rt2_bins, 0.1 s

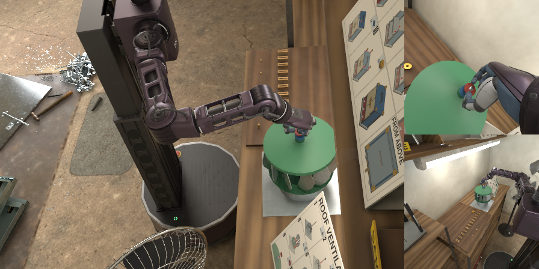R 479 -439 263, -2 3 -100, 100 6 -1, 12, tips 14 22 91, 14 55 92, 5 37 55, -9 35 48, -18 34 44. Base. Camera 379 -1284 1356, -13 62 -77, 98 -2 -18

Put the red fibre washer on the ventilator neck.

0 128 128 127 128 128 128 255 128 128 128 128 129 129 128 128 128 128 128 128 128 128 128 128 128 128
